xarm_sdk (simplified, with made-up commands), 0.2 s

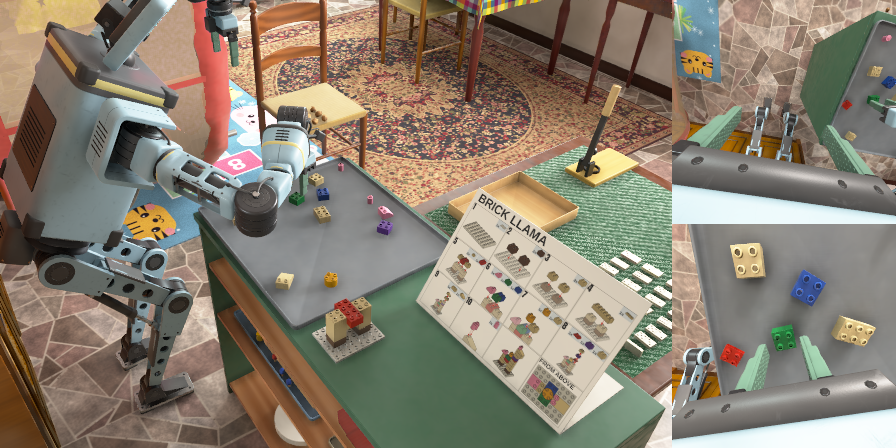R 450 -331 55, 0 0 -100, 32 -95 0, 43. L 432 17 317, 0 0 -100, 0 -100 0, 110. Base. Camera -220 -1573 1036, 43 66 -62, 84 -54 0
right.set_servo_cartesian([449.7, -330.9, 54.8, 179.8, 0.2, 18.6])
right.set_gripper_position(333)
left.set_servo_cartesian([431.7, 16.9, 317.0, 180.0, 0.0, 0.0])
left.set_gripper_position(850)
base.move(0.0, 0.0, 0.0)

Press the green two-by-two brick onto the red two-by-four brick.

right.set_servo_cartesian([449.7, -330.9, 44.2, 179.8, 0.2, 18.6])
left.set_servo_cartesian([431.8, 16.9, 317.0, 180.0, 0.0, 0.0])
base.move(-0.1, 0.0, 0.0)
